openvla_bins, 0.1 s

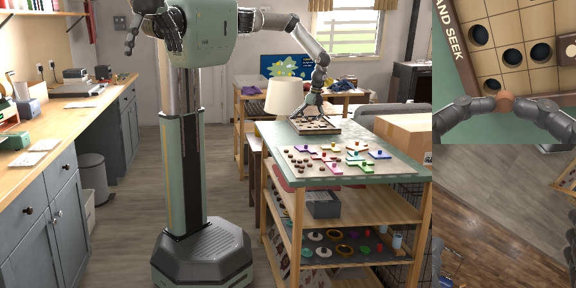R -171 -261 970, 2 94 33, 73 -24 64, 126, tips 0 -75 145, 23 74 147, 0 74 147, -23 74 147. L 491 -126 1879, -11 93 36, 96 19 -19, 15, tips 0 18 129, 23 -93 137, 0 -15 130, -23 -93 137. Base. Camera 1365, -2 -94 -33

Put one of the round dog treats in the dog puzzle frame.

128 128 128 128 128 128 255 128 128 128 128 128 128 128 128 128 128 128 128 130 129 137 128 127 128 1 128 128 128 128 128 128 128 128 128 128 128 128 128 128 128
